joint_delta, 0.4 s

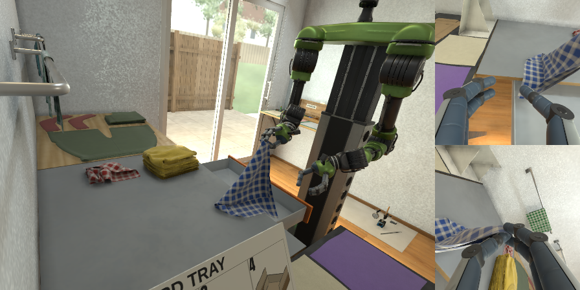R joints -37 -10 130 -12 -75 42, 525 -12 1091, 99 5 -11, 13 -33 94, 0, tips 0 -2 144, 12 2 147, -12 -1 145. L joints 5 -32 126 57 -57 46, 446 167 950, 84 0 -54, 0 -100 0, 40, tips 0 29 145, 12 -28 147, -12 -28 147. Torso joints 678. Base. Camera 1227 550 1382, -59 -72 -36, -80 59 12

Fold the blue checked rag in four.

R471513513384505483500t500529480i500474483m500478486 L489475468556555409501t500500500i500500500m500500500 B500500500
